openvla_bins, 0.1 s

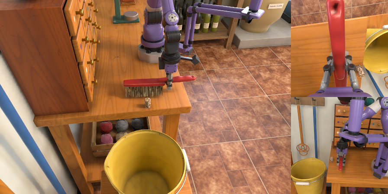R 92 -52 882, 1 72 69, 5 69 -72, 20. Camera 1426, -1 -72 -69

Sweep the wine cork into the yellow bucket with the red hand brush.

128 136 123 128 128 128 0
